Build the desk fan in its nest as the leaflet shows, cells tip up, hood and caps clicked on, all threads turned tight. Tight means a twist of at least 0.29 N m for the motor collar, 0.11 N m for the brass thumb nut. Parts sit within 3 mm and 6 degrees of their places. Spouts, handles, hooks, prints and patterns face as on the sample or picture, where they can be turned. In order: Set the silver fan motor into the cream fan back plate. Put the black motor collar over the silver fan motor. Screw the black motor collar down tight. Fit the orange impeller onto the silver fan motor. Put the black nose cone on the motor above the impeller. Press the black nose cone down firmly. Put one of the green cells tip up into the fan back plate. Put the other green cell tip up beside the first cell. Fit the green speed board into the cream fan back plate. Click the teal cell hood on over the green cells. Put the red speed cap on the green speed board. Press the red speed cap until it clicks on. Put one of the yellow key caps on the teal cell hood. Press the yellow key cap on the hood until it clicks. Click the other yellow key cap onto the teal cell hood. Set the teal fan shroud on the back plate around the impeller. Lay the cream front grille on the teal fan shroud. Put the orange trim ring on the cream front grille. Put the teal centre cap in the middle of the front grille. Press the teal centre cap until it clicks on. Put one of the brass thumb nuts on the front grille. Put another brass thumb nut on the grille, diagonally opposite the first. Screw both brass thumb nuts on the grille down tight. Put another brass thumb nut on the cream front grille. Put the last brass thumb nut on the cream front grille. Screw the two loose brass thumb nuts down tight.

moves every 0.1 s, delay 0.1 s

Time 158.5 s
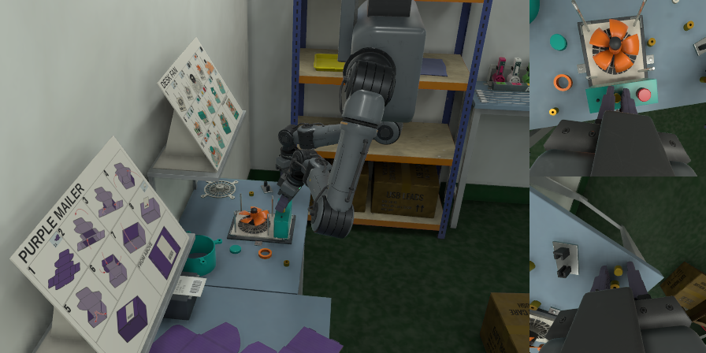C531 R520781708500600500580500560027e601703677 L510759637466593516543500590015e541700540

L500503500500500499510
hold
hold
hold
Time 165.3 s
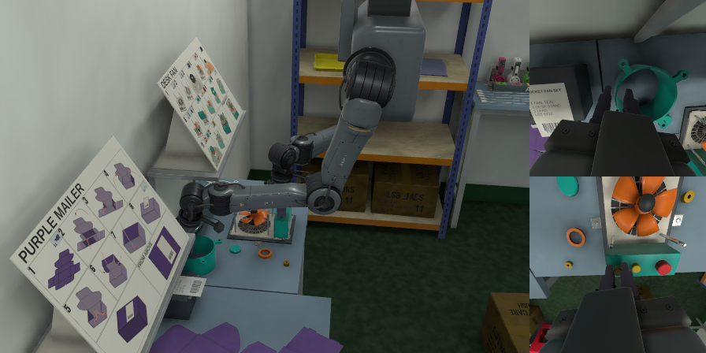C531 R511758627500600500498500600015e579707688 L437762579481598507537500593025e538703573

R500501499 L500502500
R500503499 L500505500501499500500
R500504499 L500509500
R500505500 L500512500
R500505500 L500513500
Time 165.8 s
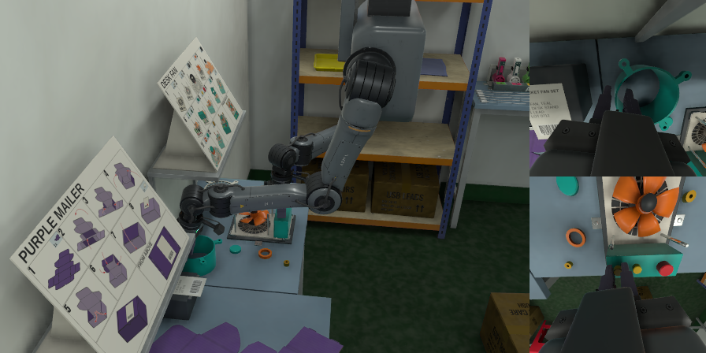C531 R511760627500600500498500600015e579706688 L437765579481598508536499593025e538703573

R500506500 L500512499
L500508500
L500504500
L499501500
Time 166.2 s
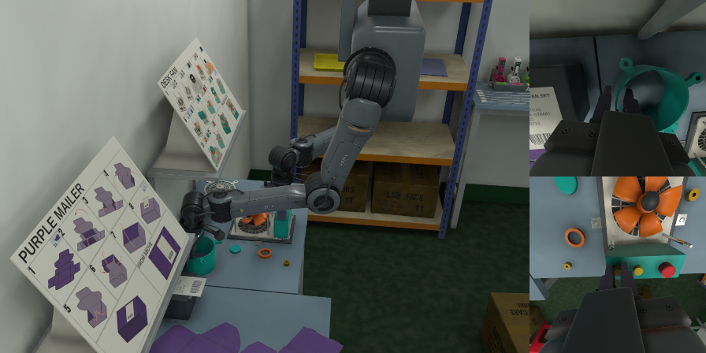C531 R511761627500600500498500600015e579706688 L438770579481598508536499593025e538703573

hold
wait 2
R499502500500500500520
hold
hold
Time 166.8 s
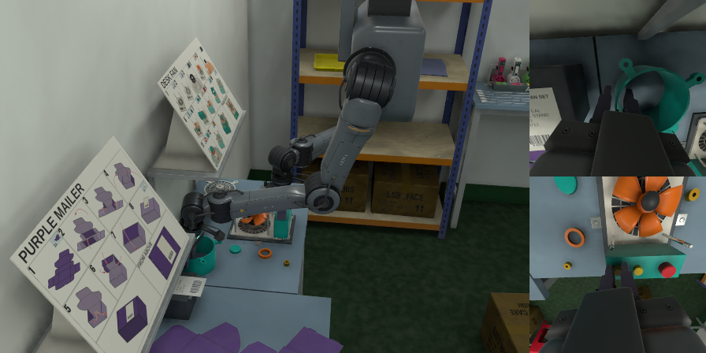C531 R511761627500600500498500600018e579706687 L438770579481598508536499593025e538703573

hold
hold
R500500501
R500496501
